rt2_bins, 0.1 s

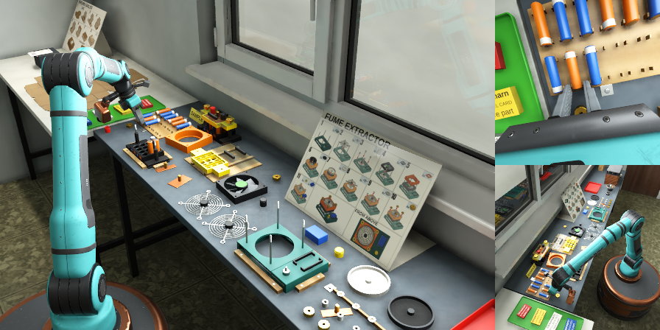R 372 761 25, 30 9 -95, 28 -96 0, 23. Base. Camera 180 -1197 894, 27 83 -49, 95 -32 -2

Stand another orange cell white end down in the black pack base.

0 128 128 128 128 128 128 202 128 128 128
